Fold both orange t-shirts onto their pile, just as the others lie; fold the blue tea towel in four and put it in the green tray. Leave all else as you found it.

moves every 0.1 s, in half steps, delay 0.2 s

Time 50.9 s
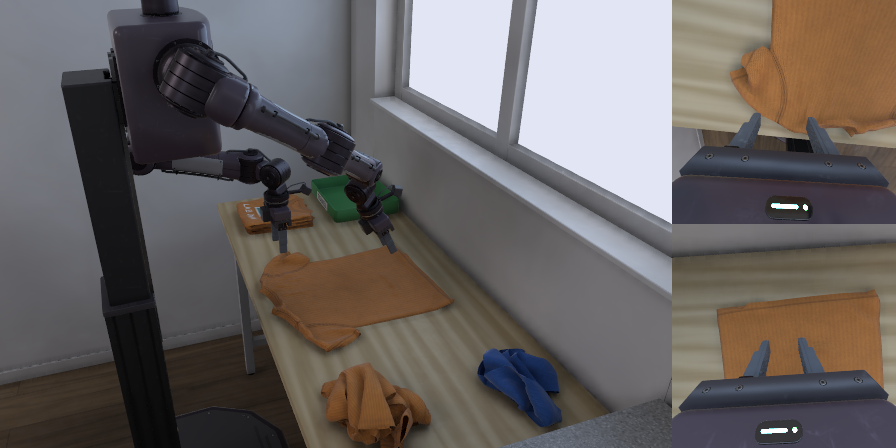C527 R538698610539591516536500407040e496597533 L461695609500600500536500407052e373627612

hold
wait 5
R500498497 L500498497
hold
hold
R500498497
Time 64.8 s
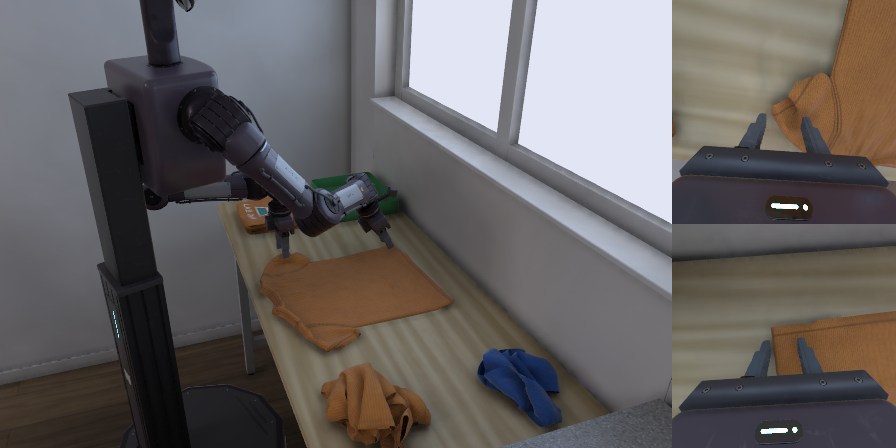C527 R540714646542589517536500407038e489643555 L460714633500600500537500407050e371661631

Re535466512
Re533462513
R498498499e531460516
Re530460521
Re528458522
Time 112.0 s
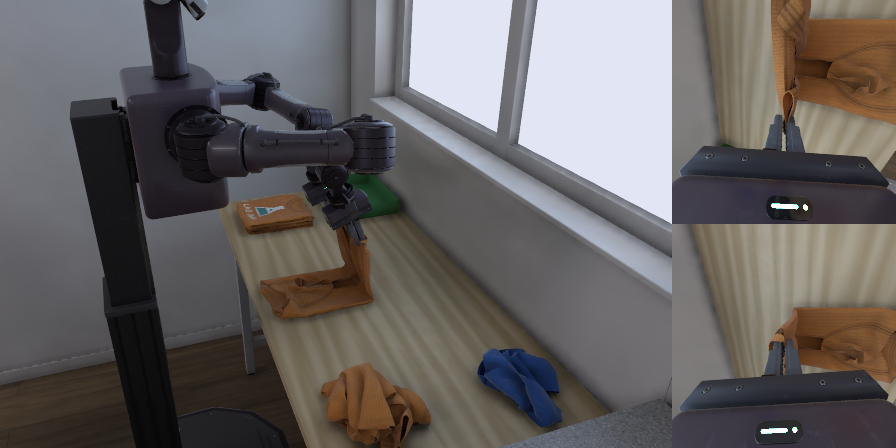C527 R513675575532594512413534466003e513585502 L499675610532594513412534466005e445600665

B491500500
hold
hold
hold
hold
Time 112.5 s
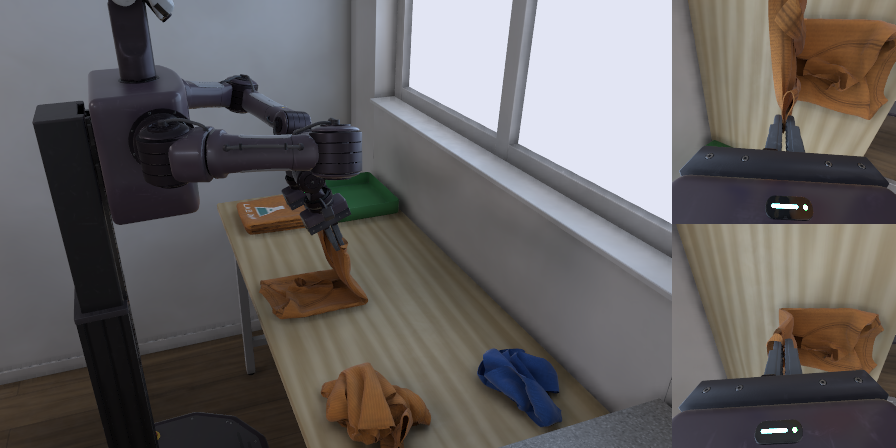C527 R504676572531594512412533466003e502585498 L490676606531594513412533466005e434600660

hold
hold
hold
hold
hold
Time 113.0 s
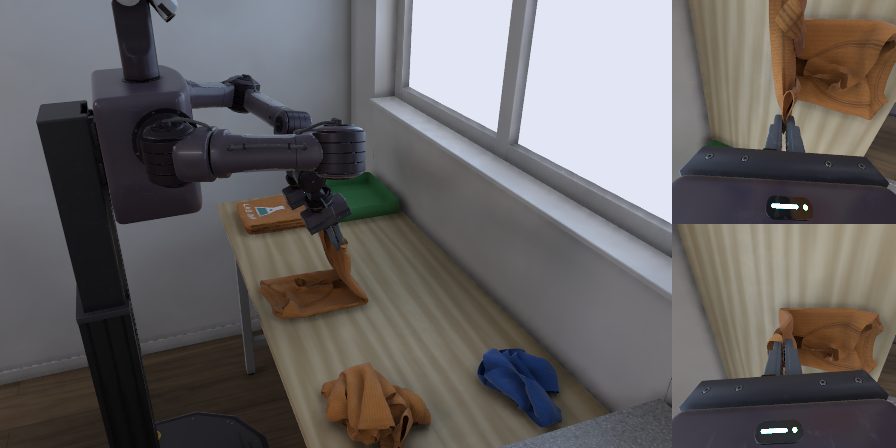C527 R503676571532594512412534466003e502585497 L489675606531594513412534466005e434600661

hold
hold
hold
R486502495501500498500 L486502495500500497500e499492502
R471508491502500494500 L471508491502500494500e502482504
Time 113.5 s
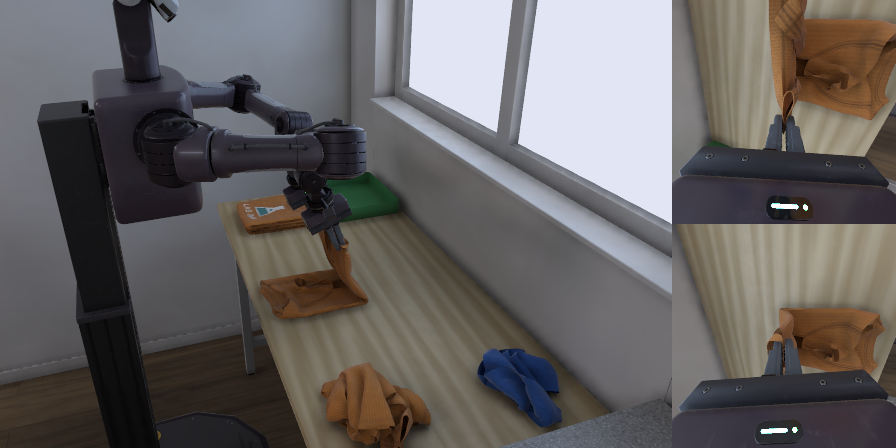C527 R503676572531594512412534466003e502585497 L489676606531594513412533466005e434600661

R455516484502500491500e500494516 L455516487504500493500e505476504
R445522481504500490500e500492527 L444524482502502491500e504480498
R444528482504500490500e499508528 L444528482502502491500e505494497
R446534482504500493500e500524527 L446534482502500491500
R451540483502500494500e497534527 L451542483502500494500
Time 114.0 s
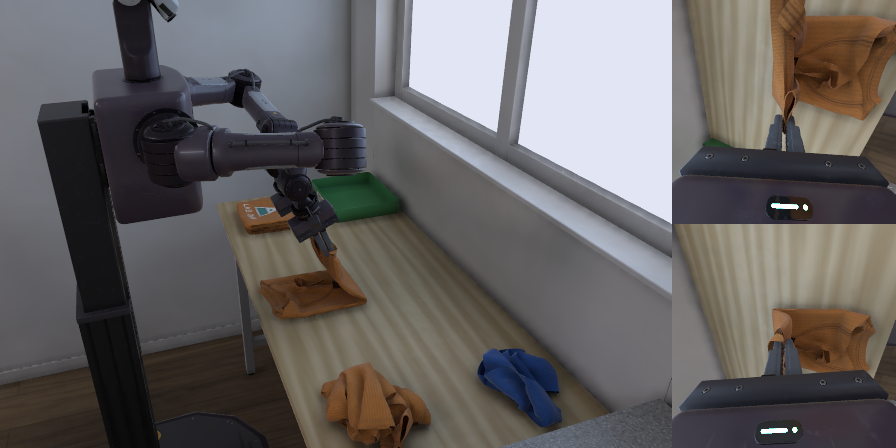C527 R495679569536592514414539466003e502585501 L481679603536592514414539467005e434596661

R454546483502500494500e495538530 L452546485502500494500
R457550486502500494500 L456550483502500494500
R458556484501500496500 L458556484501500496500
R464552487501500496500 L464552487501500496500
R470550489501500496500e489554509 L470548489503500497500
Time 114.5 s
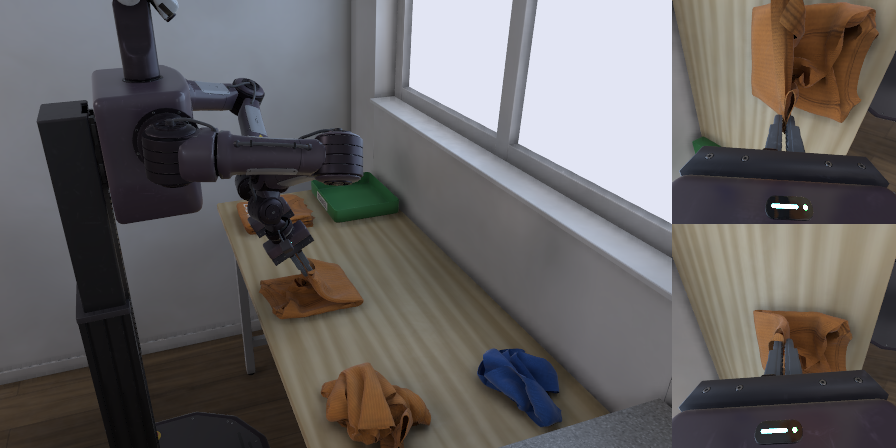C527 R481693564542589516417545467003e500596511 L467693599542589516417545468005e436606657

R475546492503500497500 L475546492503500497500
R478544491503500497500 L478544491501500496500
R480542493 L480542493e505504491
R483540495500500497500 L483540495500500497500
R488532495500500497500 L488530495
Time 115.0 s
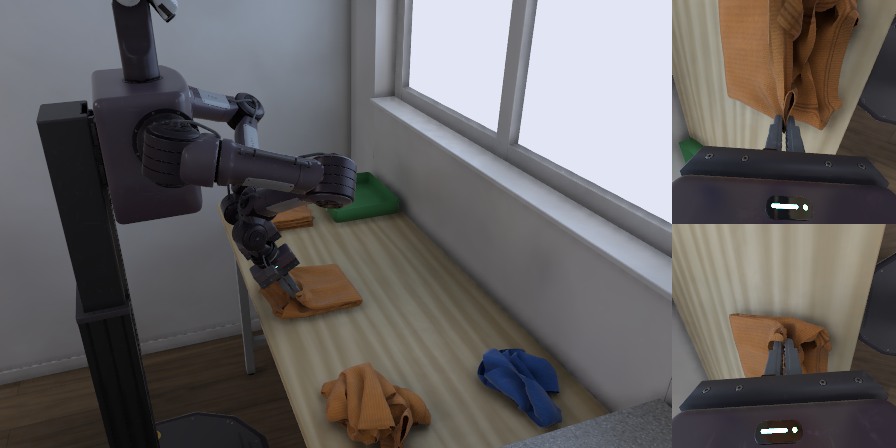C527 R474705562545588518418548468003e498607513 L460705597545588518418548468005e435613655

R493522496501500498500 L493520496501500498500
R497510497501500498500 L497510497
hold
hold
hold
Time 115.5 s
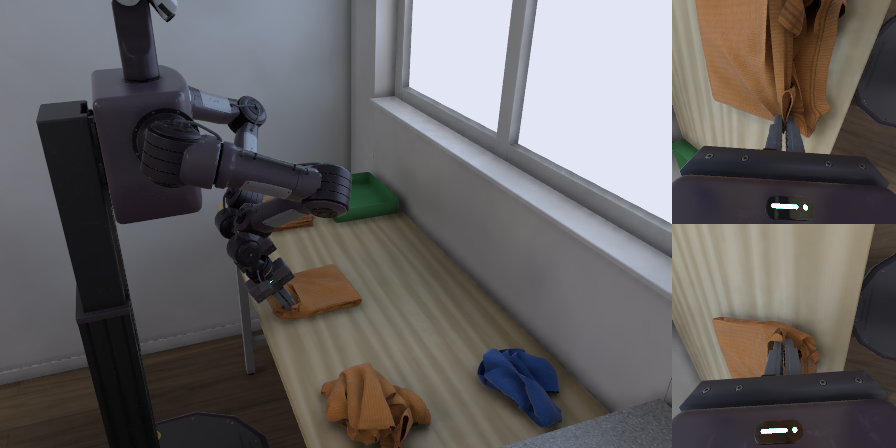C527 R472713561547587518419550469003e496612515 L458713596546587518419550469005e437614652

hold
hold
L500500497
hold
hold
L498498499
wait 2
R494500498 L494500498
R490502496500500500510 L490500496498500499510
R487502497501500498504 L487502494500500497503
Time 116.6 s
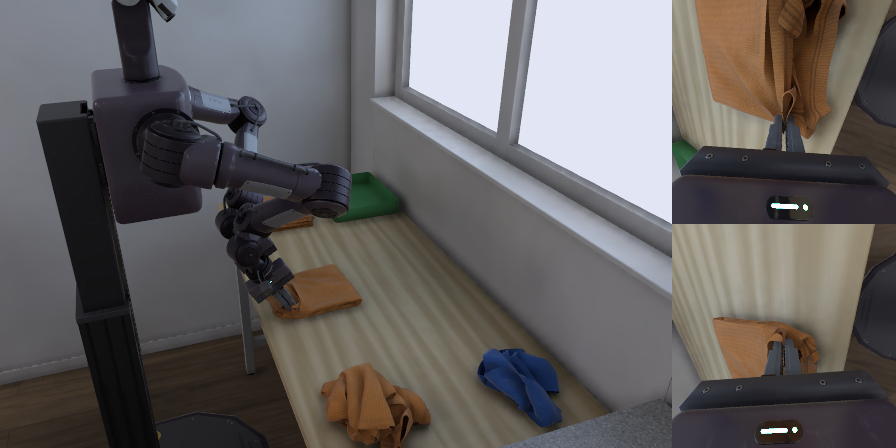C527 R472713561547587518419550469003e496612515 L458713596546587518419550469005e437614652

R487502497501500498512 L488500495501500498511
L490500496
R494498498500500500516 L494498498500500500507
R493496496500500503500 L493498496499500502500
R486496495499500504500e503494503 L487496494499500504500
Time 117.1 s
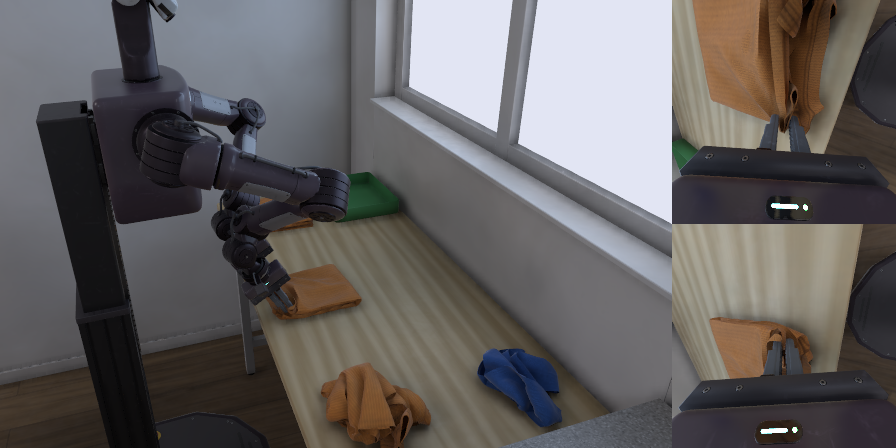C527 R470714560547586518419550469005e495614515 L455714595547586518420550469009e436616652

R472494489496500507500e499502502 L471494488498500509500
R459490486495500512513e500506494 L459490486494500513513
R465484488493500520500e509486484 L467484489491500519500
R481480494490500526517 L481480494492502525517e493484517
R493474499488500529500 L493474499491502529500e497472519
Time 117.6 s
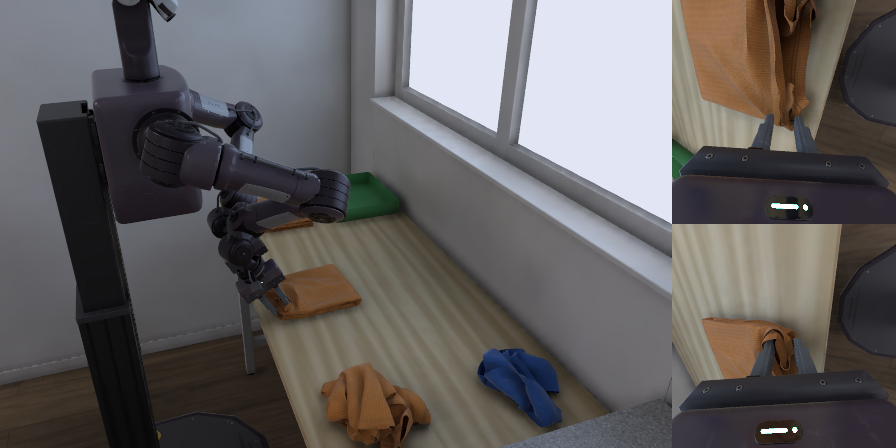C527 R464713558541590516416544468035e495615514 L450712593541590516416544467035e433618654

R494468500489500530512 L498468499489500530511e498468520
R497468500490500526500 L497470500490498526500
R497474500493500517500 L496474499493500517500
R496486499498500509500 L496484499496500510500
hold
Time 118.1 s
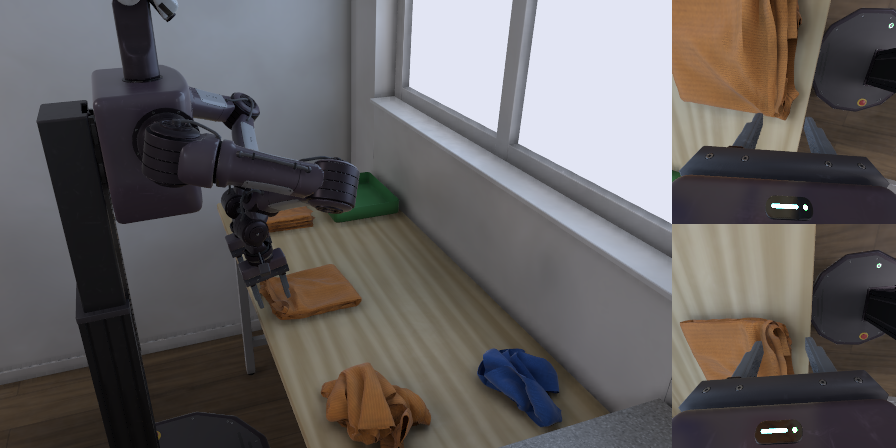C527 R462705558515599506408517464060e499605507 L447705593516599506408517464060e431611659

hold
hold
hold
R507506501499500502497 L506506502
R516512503496500505496 L514514505499500502496
